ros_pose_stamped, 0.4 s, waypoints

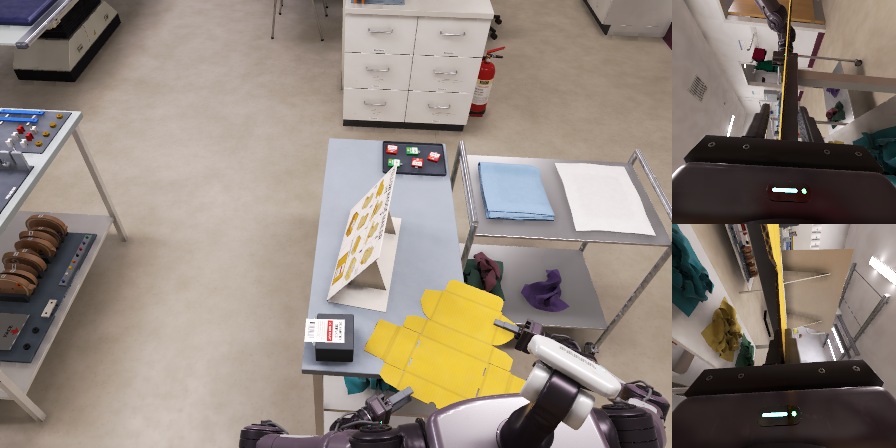R 578 -259 822, 54 84 0, 0 0 100, 3. L 376 65 820, 44 -90 1, 1 0 -100, 40. Base. Camera -214 333 2181, 68 -7 -73, -9 -100 1
right_pose: {position: {x: 0.5784, y: -0.2590, z: 0.8218}, orientation: {x: 0.200, y: 0.678, z: 0.678, w: 0.201}}
right_gripper: {position: 0.0025}
left_pose: {position: {x: 0.3757, y: 0.0653, z: 0.8204}, orientation: {x: -0.156, y: 0.687, z: -0.691, w: 0.161}}
left_gripper: {position: 0.0403}
base: {forward: 0.0000, left: 0.0000, turn_left: 0.000}

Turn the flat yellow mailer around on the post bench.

right_pose: {position: {x: 0.5783, y: -0.2592, z: 0.8218}, orientation: {x: 0.200, y: 0.679, z: 0.678, w: 0.201}}
right_gripper: {position: 0.0005}
left_pose: {position: {x: 0.3874, y: 0.0405, z: 0.8207}, orientation: {x: -0.156, y: 0.688, z: -0.690, w: 0.161}}
base: {forward: 0.0000, left: 0.0002, turn_left: 0.000}
